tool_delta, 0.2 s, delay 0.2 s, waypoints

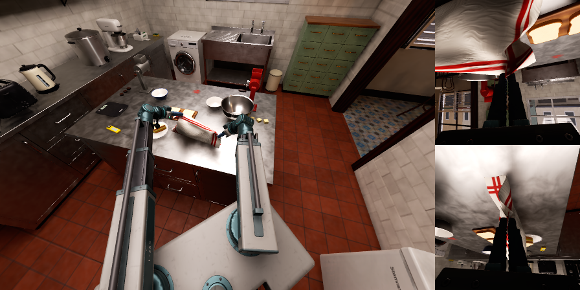R 16 647 591, -46 80 39, -65 -1 -76, 3. L -233 593 727, 49 58 66, -80 0 60, 3. Camera 805, 0 78 63, 100 0 0

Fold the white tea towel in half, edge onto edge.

R495501492500502500503 L492500495500501500503
